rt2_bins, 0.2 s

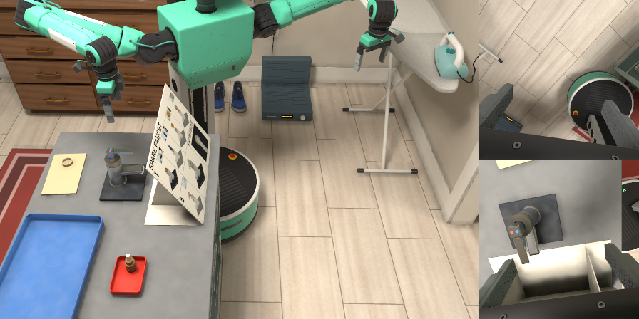R 319 -456 277, -1 0 -100, -87 50 0, 110. L 510 468 266, 0 0 -100, 0 -100 0, 110. Base. Camera 1519 -688 1187, -61 36 -70, 50 87 1

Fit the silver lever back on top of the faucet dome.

1 128 128 128 128 128 128 1 128 128 128 128 128 128 0 128 128 128
